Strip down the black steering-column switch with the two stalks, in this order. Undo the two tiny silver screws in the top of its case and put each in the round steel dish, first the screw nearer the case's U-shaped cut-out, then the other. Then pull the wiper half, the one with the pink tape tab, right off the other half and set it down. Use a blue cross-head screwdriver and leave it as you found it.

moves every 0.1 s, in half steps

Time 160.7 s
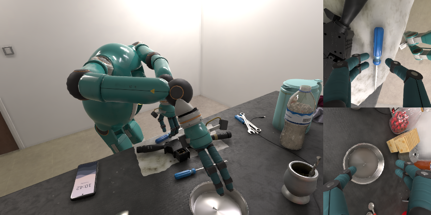C525 R530593335533585459508454412087t500444646i512548646m488548646e440540383 L501618428500600501438499579036t500527646i512474647m488474646e489549501

Rt500508500i500488500m500488500 L500508500
Rt500509500i500488500m500488500
Rt500509499i500488500m500488500
Rt500509500i500494500m500490500
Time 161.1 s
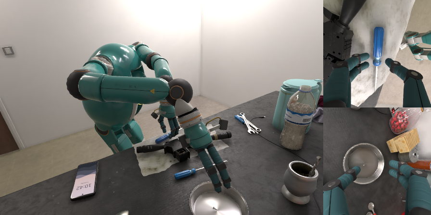C525 R530593335533585459508454412066t500453646i512535646m488536646e440540383 L501618428500600501438499579036t500527646i512474647m488474646e489549501

Rt500509500i500495500m500495500
Rt500511500i500496500m500497500
Rt500512500m500498500 L500502500
Rt500505499i500495499m500494499 L499506502
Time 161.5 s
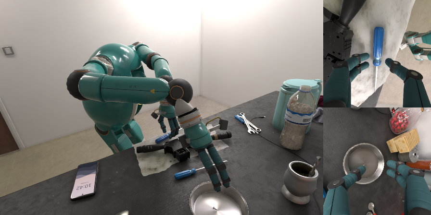C525 R530593335533585459508454412046t500467646i512530646m488530647e440540383 L501619428500600501438499579036t500527646i512474647m488474646e489550501

Rt500502500i500499500m500499500 L499508502
Rt500504500i500497500m500497500 L502508501
Rt500512498i500493499m500493499 L500510500498500499500
Rt500501500i500499500m500501500 L500510500
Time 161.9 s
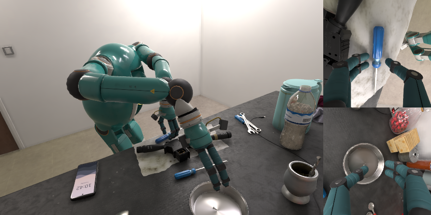C525 R530593335533585459508454412034t500474645i512525646m488524646e440540383 L501621429500600500438500579036t500527646i512474647m488474646e490550501

Rt500498500i500503500 L502508501
Rt500496501i500505501m500505501 L499508502
L499510502
L500500500
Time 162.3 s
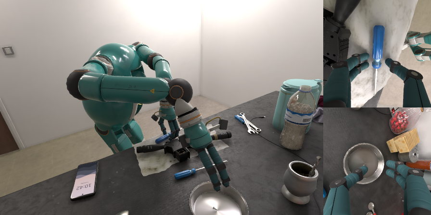C525 R530593335534585459508454412041t500470645i512529647m488528647e440540383 L501622429500600500438500579036t500527646i512474647m488474646e491550502

hold
hold
hold
hold
hold
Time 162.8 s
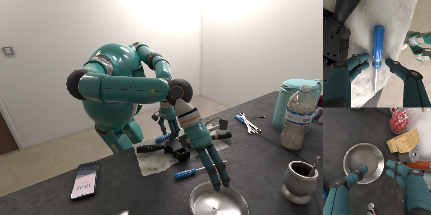C525 R530593335533585459508454412042t500470645i512529647m488529647e440540383 L501621429500600500438500579036t500527646i512474647m488474646e491551501

Lt500495500i500505500m500505500
L497500501
Lt500495500i500505500
L500500500t500494500i500505500m500505500
Lt500494500i500505500m500505500
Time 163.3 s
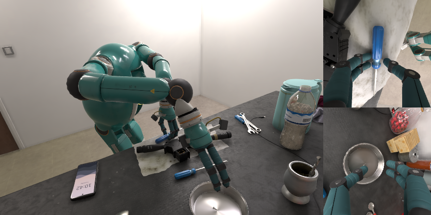C525 R530593335533585459508454412042t500470645i512529647m488529647e440540383 L501621429500600500438500579025t500522646i512479647m488479646e491550502

Lt500494500i500505500
Lt500494500i500506500m500505500
Lt500496499i500502499m500502500
Lt500492497i500506498m500505499
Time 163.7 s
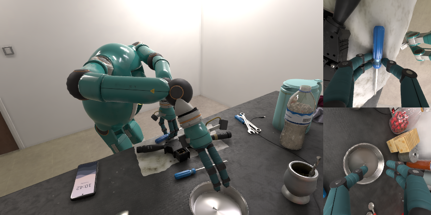C525 R530593335533585459508454412042t500470645i512529647m488529647e440540383 L501621429500600500438500579020t500519647i512482648m488482647e491550502

Lt500488495i500509497m500508497
Lt500487495i500510497m500509497
hold
hold
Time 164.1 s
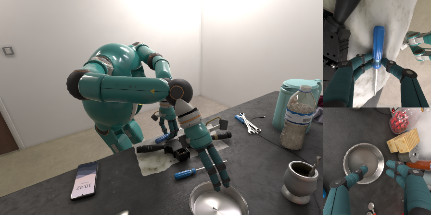C525 R530593335533585459508454412042t500470645i512529647m488529647e440540383 L501621429500600500438500579018t500518646i512483647m488482647e491550502

hold
R500498504500498500500 L503494499
R494488525502486497500 L510464499
R487478546505472496500 L517430499
R481472557506466494500 L523416500493496500500
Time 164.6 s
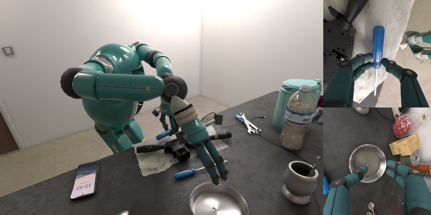C525 R530591339538585462513455412042t500470645i512529647m488529647e434538383 L503616428500600500438500579018t500518646i512483647m488482647e492546502

R483472558506466494500 L524424503486494503500
R485474557508466495500 L527446505479490503500
R485474557508466495500 L525468506475486503500
R485472557506466494500 L522476507473486502500
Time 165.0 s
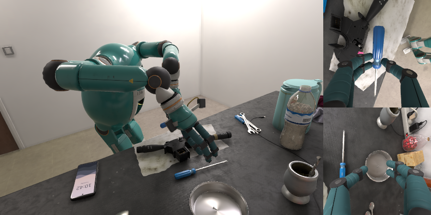C525 R526585352549584477534457416042t500470645i512529647m488529647e424531383 L508603429500599488434508574018t500518646i512483647m488482647e508536512

R485472557506464494500 L519476507473486502500
R485472557508464495500 L521478508473486502500e552472556
R485472557508466495500 L524480508473486502500
R485472557506466494500 L522478507473486502500
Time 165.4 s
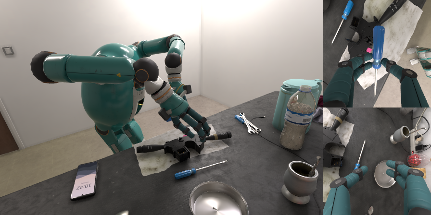C525 R522578366556582497555459427042t500470645i512529647m488529647e417525385 L513597430501594466425524562018t500518646i512483647m488482647e520530524

R484474556506466494500 L519478507472486504500
R484474556508466495500 L521480508472486504500
R485474557507466497500 L522480507473486502500
R487474558505464496500 L520478506473486502500
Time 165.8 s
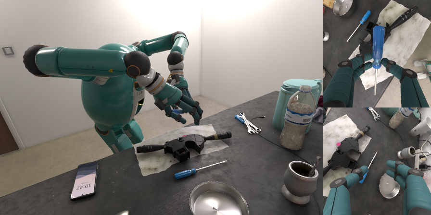C525 R519573378558580513569460439042t500470645i512529647m488529647e412521387 L517593431504586449420533550018t500518646i512483647m488482647e527527535

R486474555506466494500 L520480506473486502500
R485474557506466494500 L522482507473486502500
R487474558506466494500 L522480507473486502500
R488472556508466495500 L519480507473486502500
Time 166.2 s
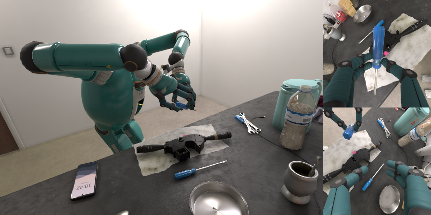C525 R516567391556577530580458457042t500470645i512529647m488529647e410519388 L521588432509574433415540533018t500518646i512483647m488482647e531526543

R488472556508464495500 L519482507473486502500
R487474558506466494500 L520480506473486502500
R489478559505466496500 L520482506476486501500
R495488561505470496500 L514488504484490499500
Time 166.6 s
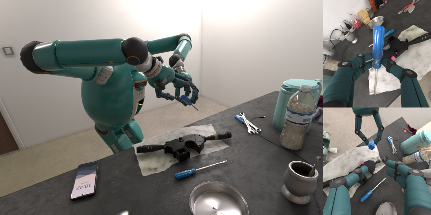C525 R512561405548573549588456480042t500470645i512529647m488529647e411519388 L526583433516558420411544514018t500518646i512483647m488482647e535533551

R507504561505474496500 L507496500493496500500
R518526554504484498500
R526542545
R519532526
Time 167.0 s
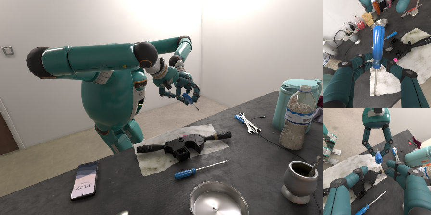C525 R515565417542571557589455490042t500470645i512529647m488529647e416523386 L527583433518555418411544511018t500518646i512483647m488482647e536535552

L497500501
hold
hold
R506506509502498501500t500504500i500496500m500495500
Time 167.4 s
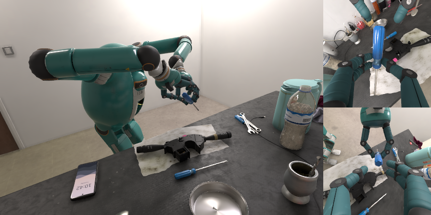C525 R516566418542571557589455490042t500470645i512529647m488529647e416524386 L527583433518555418411545511018t500518646i512483647m488482647e536535551

R513510520505496503500i500497499m500497499
R516514524t500512497i500491498m500490498
R513518520502498501500t500502500i500498500m500498500
R513520517t500509498i500493499m500493499
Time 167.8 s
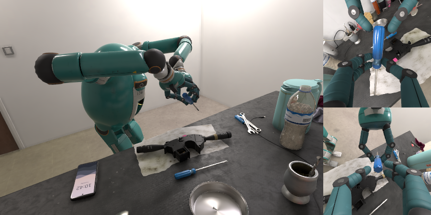C525 R519569423540570559590456491027t500478644i512523646m488522646e421527384 L527583433518555418411544511018t500518646i512483647m488482647e536535551

R513520517t500496501i500501501m500502501
R512522519
R511520516
R506512509t500498501
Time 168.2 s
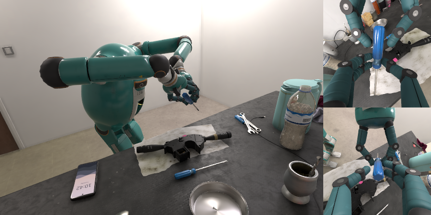C525 R522574426540570560590457491031t500475645i512523646m488523646e424530383 L527583433518555418411544511018t500518646i512483647m488482647e536535551

R502504504
hold
hold
Rt500504500i500496500m500496500
Rt500505500m500495500
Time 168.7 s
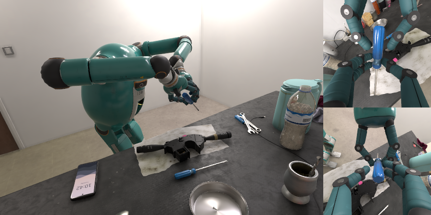C525 R522574427540570559590457491030t500476646i512523646m488523647e424530383 L527583433518555418411545511018t500518646i512483647m488482647e536535551

Rt500505500i500495500m500495500
Rt500505500i500495500m500495500
Rt500505500i500495500m500495500
Rt500505500i500495500m500495500
